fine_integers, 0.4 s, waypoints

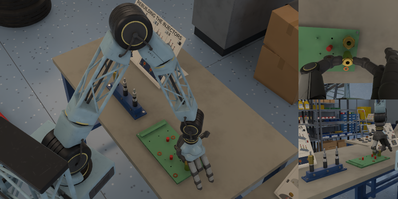R 421 -303 40, -2 -4 -100, -33 -94 5, 23, tips 0 -26 158, 30 111 168, 0 20 160, -30 109 169. Camera -392 -682 1434, 54 39 -74, 58 -81 0
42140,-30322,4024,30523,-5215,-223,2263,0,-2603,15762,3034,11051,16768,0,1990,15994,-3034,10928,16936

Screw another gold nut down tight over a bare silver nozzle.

42748,-28414,7141,30729,-3804,-197,741,0,-1987,15565,3034,9767,17457,0,1084,15600,-3034,10636,17097
